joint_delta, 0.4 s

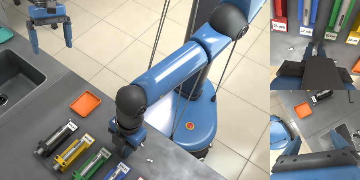R joints 14 4 110 21 -97 97, 513 -242 160, 35 29 -89, 92 -31 26, 94. L joints -13 23 61 -2 -76 13, 587 108 15, 14 0 -99, 0 -100 0, 20. Torso joints 781. Camera 808 311 738, -46 -35 -82, -62 78 1

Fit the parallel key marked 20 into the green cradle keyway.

L500496509500495500500
